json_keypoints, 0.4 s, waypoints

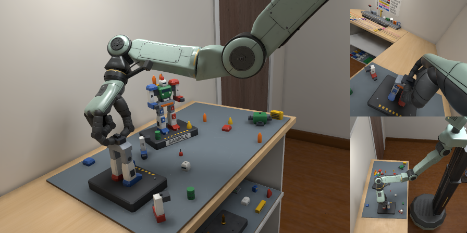R 597 306 154, -24 1 -97, 2 100 0, 13, tips 23 33 129, 23 76 131, 8 54 76, -14 52 67. Base. Camera 34 724 476, 60 -71 -36, -78 -62 -8
{"arm": {"points": [625.1, 305.4, 270.9, 596.3, 290.1, 154.3, 596.9, 322.7, 154.4], "thumb": [23.1, 33.5, 129.1], "index": [23.4, 76.4, 131.3], "middle": [8.2, 53.9, 75.5], "ring": [-13.5, 51.6, 67.2]}, "base": [0.0, 0.0, 0.000]}

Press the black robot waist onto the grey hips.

{"arm": {"points": [625.0, 305.3, 276.0, 596.4, 289.6, 159.3, 597.0, 323.3, 159.5], "thumb": [22.9, 32.4, 129.3], "index": [23.3, 77.4, 131.4], "ring": [-13.5, 50.8, 67.8]}}
